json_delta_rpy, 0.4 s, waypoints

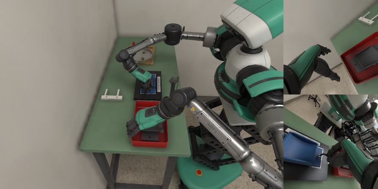R 477 -44 75, -10 12 -99, -96 24 13, 0, tips 15 38 124, 23 53 126, 5 53 126, -10 43 56, -22 42 51. L 464 279 169, 0 0 -100, -100 1 0, 96, tips 15 10 124, 21 -102 125, 4 -104 125, -12 -104 121, -28 -102 104. Base. Camera 448 622 695, 6 -70 -71, -100 -7 -2

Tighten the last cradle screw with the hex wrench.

{"right": {"position": {"x": 5.1, "y": -1.7, "z": 0.7}, "rotation": {"roll": -0.5, "pitch": 0.1, "yaw": -10.5}, "thumb": {"thumb_x": 3.3, "thumb_y": 16.3, "thumb_z": -5.5}, "index": {"index_x": -1.9, "index_y": -8.7, "index_z": -3.6}, "middle": {"middle_x": 0.2, "middle_y": -7.2, "middle_z": -3.5}, "ring": {"ring_x": -0.1, "ring_y": 0.1, "ring_z": -0.5}, "little": {"little_x": 0.4, "little_y": 0.1, "little_z": 0.7}}, "left": {"position": {"x": 0.0, "y": -0.5, "z": 0.5}, "rotation": {"roll": 0.2, "pitch": 0.4, "yaw": 0.0}, "thumb": {"thumb_x": 0.1, "thumb_y": 1.0, "thumb_z": 0.1}, "index": {"index_x": -0.1, "index_y": -1.0, "index_z": 0.2}, "middle": {"middle_x": 0.1, "middle_y": 0.5, "middle_z": 0.2}, "ring": {"ring_x": 0.0, "ring_y": 0.3, "ring_z": 0.0}, "little": {"little_x": -0.3, "little_y": -1.6, "little_z": -0.4}}, "base": {"forward": 0.1, "left": 0.0, "turn_left": 0.0}}
